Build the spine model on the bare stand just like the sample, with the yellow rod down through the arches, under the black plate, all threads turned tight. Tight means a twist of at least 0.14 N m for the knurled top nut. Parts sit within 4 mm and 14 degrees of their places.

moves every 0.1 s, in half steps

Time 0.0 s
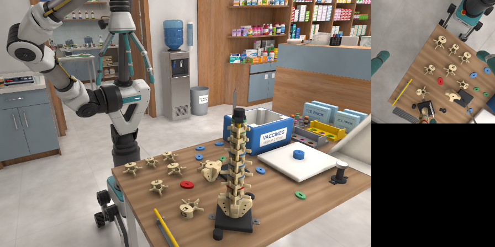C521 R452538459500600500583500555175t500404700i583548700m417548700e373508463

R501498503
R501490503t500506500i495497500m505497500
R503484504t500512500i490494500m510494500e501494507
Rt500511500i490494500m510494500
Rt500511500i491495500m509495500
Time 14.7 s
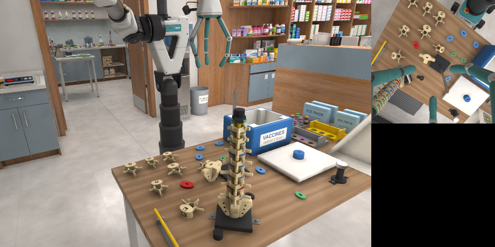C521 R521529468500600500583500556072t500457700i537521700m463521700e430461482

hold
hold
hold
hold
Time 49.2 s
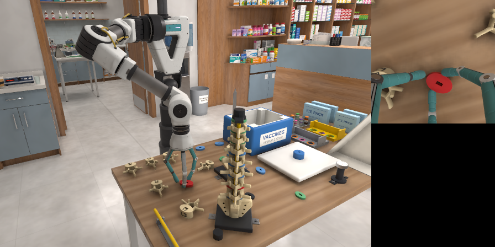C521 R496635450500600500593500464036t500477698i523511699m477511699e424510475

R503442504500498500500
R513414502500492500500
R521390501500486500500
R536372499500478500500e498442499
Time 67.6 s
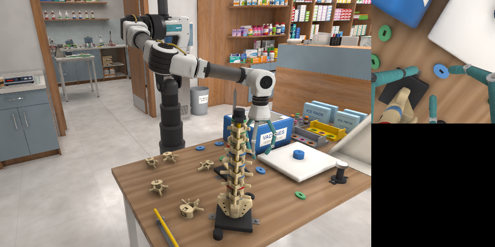C521 R571621475500600498549498413065t500461700i534519700m466519700e480526487

R521562497504542502500
R510548498502522501500
hold
hold
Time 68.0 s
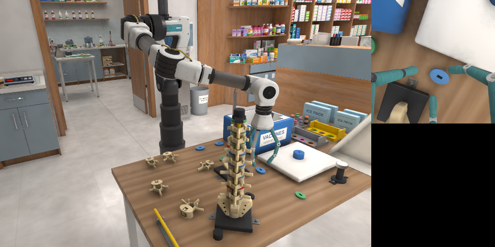C521 R573628475499600500537500407065t500461700i534519700m466519700e485531492

R501500503
hold
hold
R501512503500502500500t500506500i495497500m506497500
R502528501500504500500t500512500i490494500m510494500
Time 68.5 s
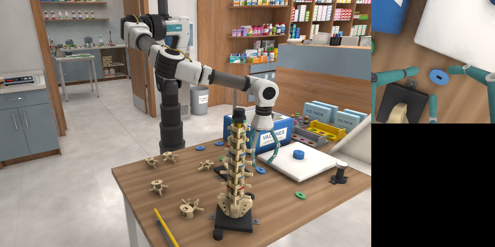C521 R573629475500600500536500407062t500463700i533519700m467519700e485532492

R504540502501504498500t500513500i489494500m511494500
R501542503t500506500i494497500m505497500
R499534502498502499500t500505498i493496498m507496498
R499526502498502499500t500503500i498499500m503499500
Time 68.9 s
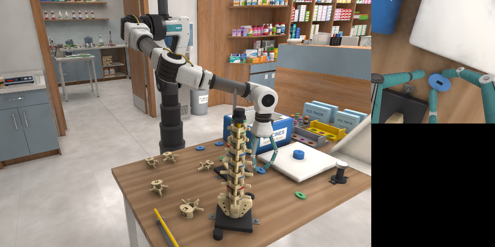C521 R573636475500600500534500406037t500476699i521513699m478512700e487535495

R501516503t500502500i498499500m503499500
Rt500504499i494497498m507497498
Ri493497498
Rt500504499i492497498m508497498
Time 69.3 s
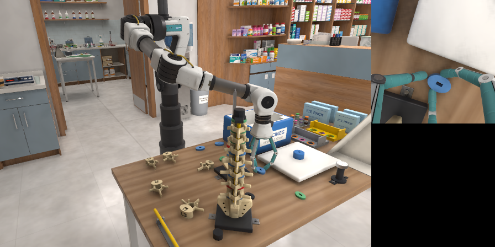C521 R573637474500600499534499406031t500481698i520510699m479510699e487536495

hold
R500500504i493498499
R500496504
R500488504
R500482504
R499476502
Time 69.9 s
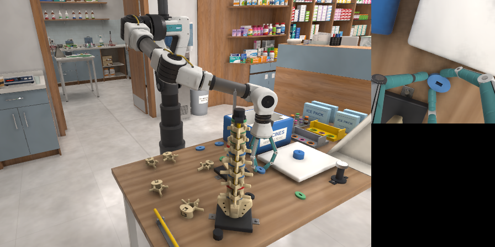C521 R573636475500600500534499406029t500483698i521509699m480509699e487536495

R499464502e494480488
R500450500500498500500e496470485
R502424492500490500500e497458479
R504402482500478500500e498446477
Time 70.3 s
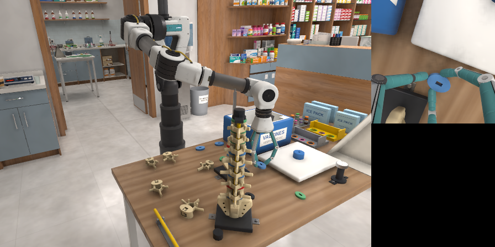C521 R573630474501600499535499406029t500483698i521509699m480509699e486532492

R508386470500464500500
R511378459500452500500
R511374450499444502500
R510372447499440502500
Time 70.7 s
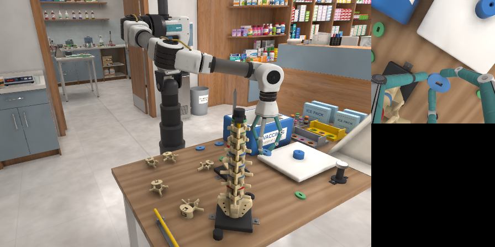C521 R575611468501600499556499417029t500483698i521509699m480509699e486522489

R506372450499438502500
R501370456502436501500e513428495
R491372464500436500500
R482372473500434500500
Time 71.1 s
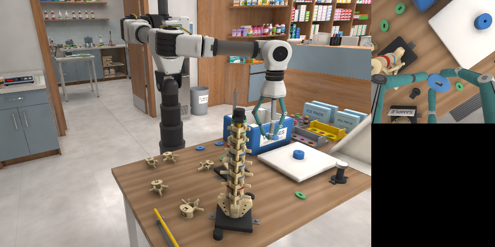C521 R575591460501600500581499441029t500483698i521509699m480509699e487511488

R469376485499434502500
R460378496499434502500
R448382506499436502500e444440473
R438384514499436502500e432442472
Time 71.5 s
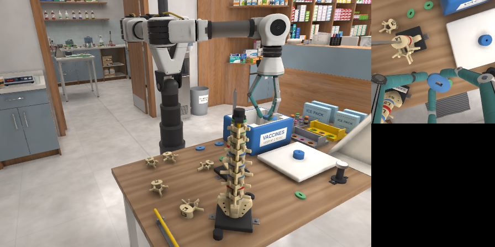C521 R570572458501600499596499474029t500483698i521509699m480509699e480501483

R427388523501436503500e427444472
R421390531502438501500e423450472
R418392536501438503500e417452478
R417392538501438503500
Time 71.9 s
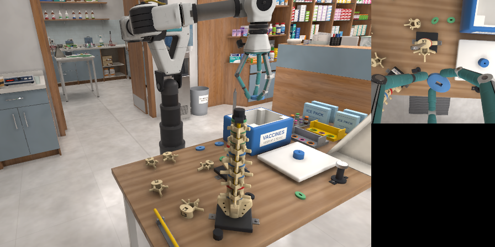C521 R558555461501600499600499508029t500483698i521509699m480509699e467492479

R417394538499438502500
R420402537501442503500
R434432531502452501500
R450466525502464501500
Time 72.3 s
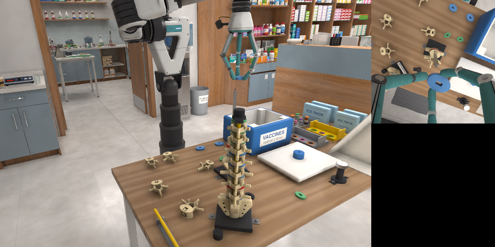C521 R545540467501600499592500539029t500483698i521509699m480509699e455486476

R473488516502478501500
R487496509
hold
hold
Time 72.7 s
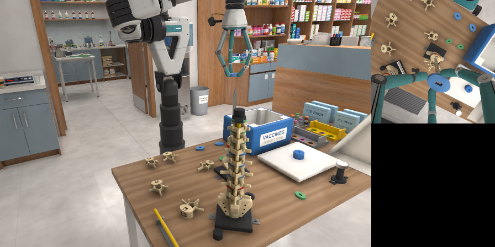C521 R541538468501600500588499548029t500483698i521509699m480509699e452486476

R500498504
hold
R501502503
R504518502502500501500
R504536502504500500500
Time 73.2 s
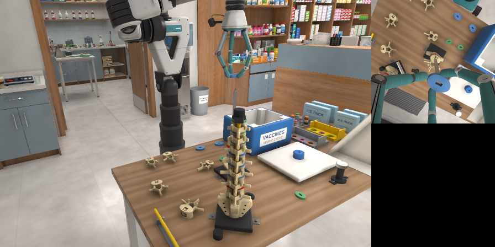C521 R541540468500600501588499548029t500483698i521509699m480509699e452487476

R504552502
R502558501e491526496
R501552503
R501544503501500498500
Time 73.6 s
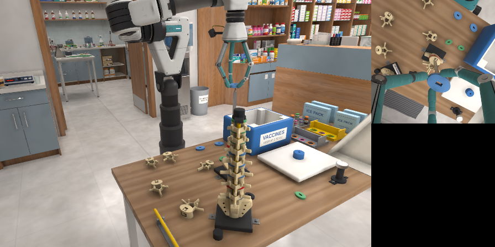C521 R542549468500600502588499548029t500483698i521509699m480509699e451491475

R501540503
R501540503502500496500
R497552501505498489500
R496566500510498480500
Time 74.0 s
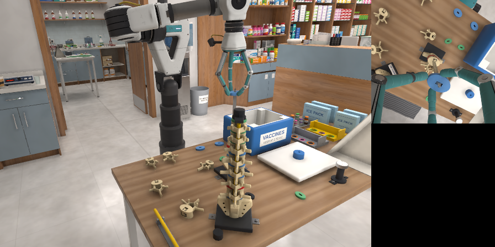C521 R542556468504600504587495548029t500483698i521509699m480509699e449495475

R492580498516500472500
R490588497518500467500
R490592497519500465500
R492596498516500466500e421568507
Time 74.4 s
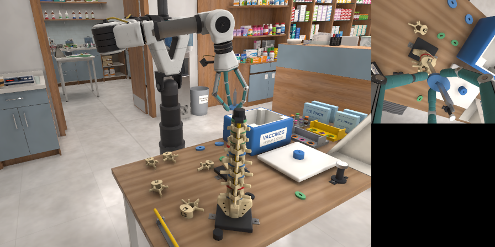C521 R542570468521597514585475547029t500483698i521509699m480509699e438506474

R496608500511500477500e449566509
R499618502e471562510
R501618503503500495500e489558510
R501606503
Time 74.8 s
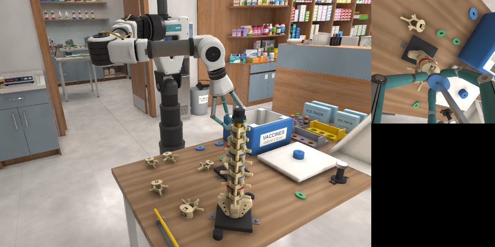C521 R542589468528594518582467546029t500483698i521509699m480509699e432516475

R501580503
R500556504
R500534504
hold
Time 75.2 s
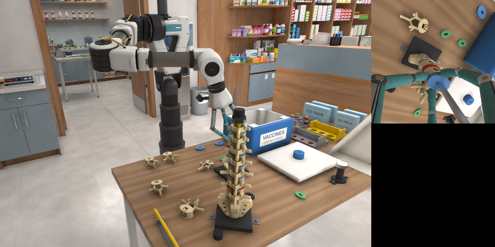C521 R542598468528594518582466546029t500482698i521509699m480509699e432521476

hold
R501500503
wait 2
R501498503i496499499m503499499
R501494503i499500500m500499500
R497482501t500499500i501501500m499501500
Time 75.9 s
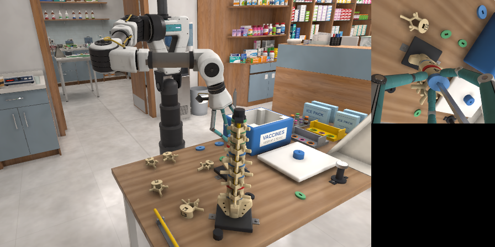C521 R541598468529594518582466546030t500482698i521509699m479509699e432521476

R489468495t500498500i502501500m499501500
R465458481t500497500i502501500m499502500
R437460465t500497500i502501500m498502500
R416476444496496503500t500489501i506505500m493505500
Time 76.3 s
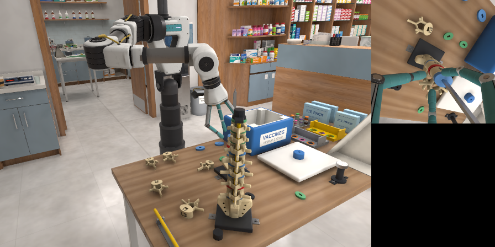C521 R536593464529594518582466546037t500478698i524511699m477511699e428519476

R409498427493490505500t500486501i508507500m491507500e449484504
R415522413489482510500t500489501e472490502
R426540405485476513500e493498501
R433552399482474514500t500498500i501501500e510504498
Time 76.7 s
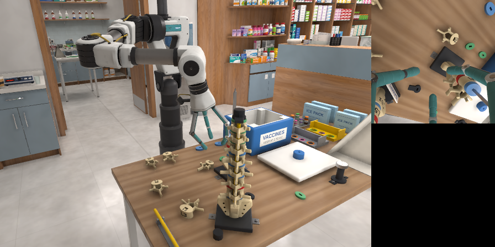C521 R522597449523596515579473556059t500465699i531517699m469518699e422517476

R438558399481472515500t500499500
R438560399481472515500
R438560397481470515500
R438560399482470518500
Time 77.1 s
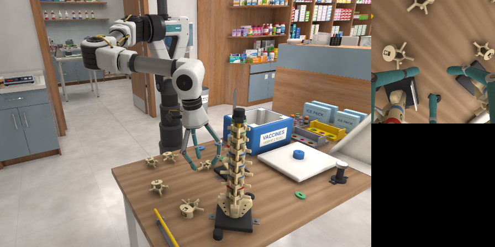C521 R511607432513599508570485570059t500464699i531518699m469518699e425519476

R438562399482470518500
R442564403485472517500
R446568410485474517500
R459568434489480513500
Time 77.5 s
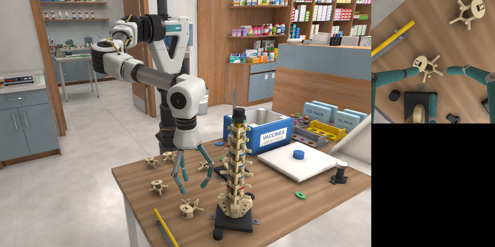C521 R502618416503600502559496580059t500464699i531518699m469518699e433522476

R473562458491488509500e547524505
R486544482
hold
hold
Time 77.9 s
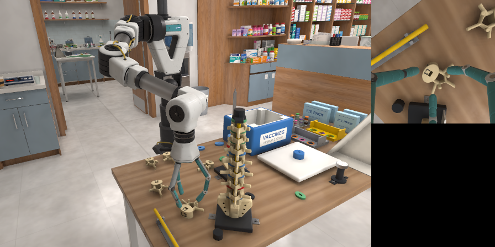C521 R499625412500600500556500583059t500464699i531518699m469518699e438525477

R499500502
hold
R501498503500500500500
hold
hold
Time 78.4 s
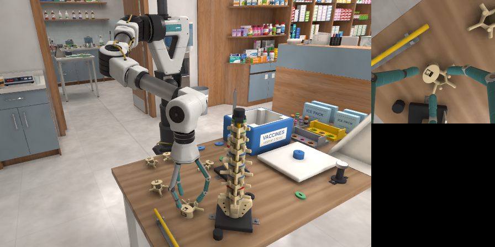C521 R499625411500600500556500583059t500464699i531518699m469518699e438525477

R501510503500504500500t500502500i498499500m502499500
R500526500500506500500t500504500i496498500m504498500
R500538500500506500500t500504500i496498500
R500540500500506500500t500504500i496498500m504498500
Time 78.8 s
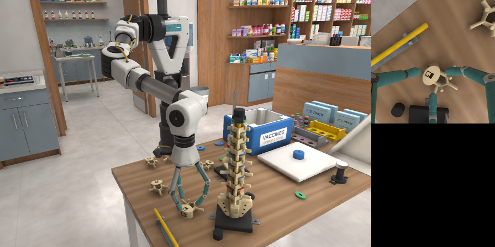C521 R499629411500600500558500581052t500468699i528516699m472516699e440527477

R501534503t500504500i496498500m503498500
R501524503t500504500i496498500m503498500
R501514503t500504500i496498500m503498500
Rt500504500i496498500m503498500
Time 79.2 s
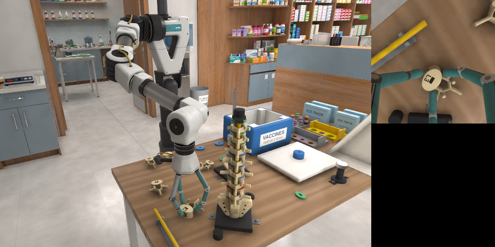C521 R499633411500600500560500580043t500472699i524514699m475514699e443530478

Rt500504500i496498500m503498500
Rt500504500i496498500m503499500
Rt500499500i501500500m503499501
Rt500501499i498499499m501500500
Rt500506499i493495498m506497499
R498492504t500506499i493496498m505497498
R500468504m505497498
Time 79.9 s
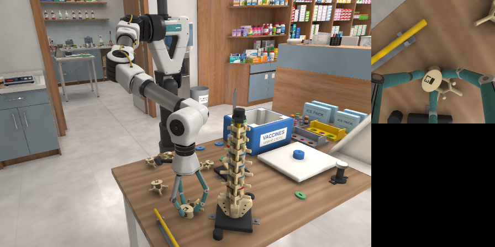C521 R499634411500600500560500580035t500476699i520512699m479512699e443530478

R502440505500502500500t500504499
R509410513500512500500
R518390527500524500500e468450484
R531382542500540500500
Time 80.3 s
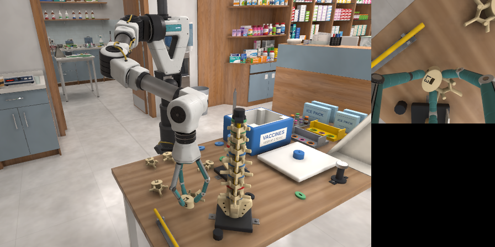C521 R501623412500600500564500577035t500476699i520512699m479512699e438525477

R542384556502552501500
R547386565502560501500
R549386568502564501500t500505499i493495499m506497499
R551386569500566500500t500506498i492495498m507496498
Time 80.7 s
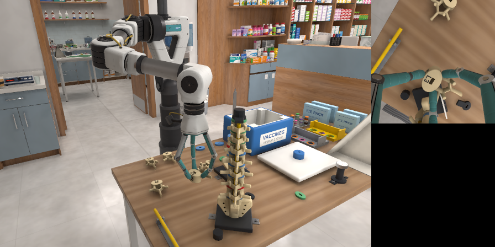C521 R507607420500600500581500558035t500476699i520512699m479512699e433518475

R551388569500566500500m508496498e501458494
R554388568500566500500i491495497e510456494
R552388567502566501500e516456494
R551388569502566501500e520456494
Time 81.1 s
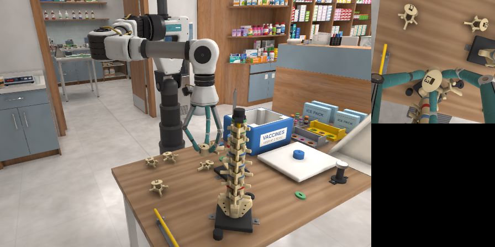C521 R516588432500600499598500521035t500477699i520512699m479512699e433511474

R551388569502566501500
R551388569502566501500
R551388569502566501500
R553388570500566500500
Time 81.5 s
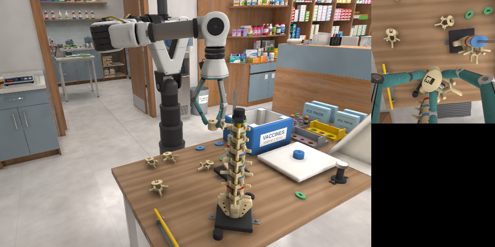C521 R524570442500600500599500485035t500477699i520512699m479512699e437504474

R552388567500566500500
R551388569500566500500
R552388567500566500500e545446504
R551388569500566500500t500505499i493495497m506496498e548434507
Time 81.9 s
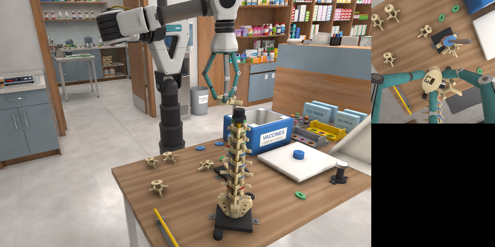C521 R532553452500600500587500450035t500477699i520512699m479512699e444496474

R551388569502566501500t500504500i494495498m505497499e545416513
R551390569502566501500t500505499i493495498m506496498e545414517
R548396565500562500500t500505499i494496498m505497499e543410521
R540428555500552500500t500504499m505498499e533424520
